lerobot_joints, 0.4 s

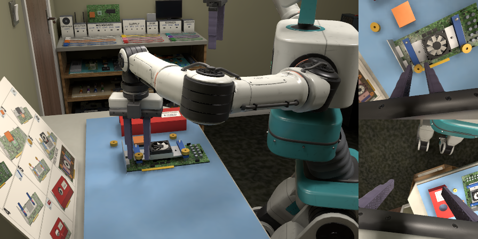R joints 145 38 -106 106 -44 98 -115, 339 -155 1126, 0 0 -100, 0 100 0, 128. L joints 104 53 -101 102 -82 89 -30, 463 270 906, 0 0 -100, -98 -21 0, 32. Torso joints 298. Base. Camera 137 1061 1393, 24 -88 -41, -97 -26 0
{"right_j1.pos": 145.3, "right_j2.pos": 37.9, "right_j3.pos": -106.4, "right_j4.pos": 106.0, "right_j5.pos": -44.0, "right_j6.pos": 97.7, "right_j7.pos": -115.2, "right_grip.pos": 100, "left_j1.pos": 104.1, "left_j2.pos": 53.4, "left_j3.pos": -100.7, "left_j4.pos": 102.0, "left_j5.pos": -82.0, "left_j6.pos": 89.0, "left_j7.pos": -29.9, "left_grip.pos": 25, "t1.pos": 298.1, "forward.pos": 0.0, "left.pos": 0.0, "turn_left.pos": 0.0}

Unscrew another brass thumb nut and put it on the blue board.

{"right_j1.pos": 145.4, "right_j2.pos": 37.9, "right_j3.pos": -106.3, "right_j4.pos": 105.7, "right_j5.pos": -43.9, "right_j6.pos": 97.9, "right_j7.pos": -115.3, "right_grip.pos": 100, "left_j1.pos": 103.9, "left_j2.pos": 53.2, "left_j3.pos": -100.2, "left_j4.pos": 101.6, "left_j5.pos": -81.7, "left_j6.pos": 89.5, "left_j7.pos": -82.2, "left_grip.pos": 25, "t1.pos": 296.6, "forward.pos": -0.1, "left.pos": 0.0, "turn_left.pos": 0.0}
